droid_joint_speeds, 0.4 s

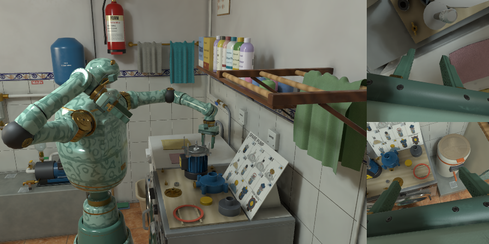R joints 45 100 19 141 -100 100 7, 313 -302 477, 73 15 -67, 28 -95 10, 110. L joints 98 50 -104 79 126 -93 128, 533 343 140, -3 -6 -100, -96 29 1, 48. Torso joints 373. Base. Camera 767 -1378 797, -21 94 -28, 98 21 0

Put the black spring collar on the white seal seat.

[0.01, -0.01, 0.00, 0.00, 0.00, 0.01, 0.00, 0.00, -0.62, -0.18, 0.41, -0.75, 0.66, 0.61, -0.28, 0.56, 0.000, 0.000, 0.000, 0.000]
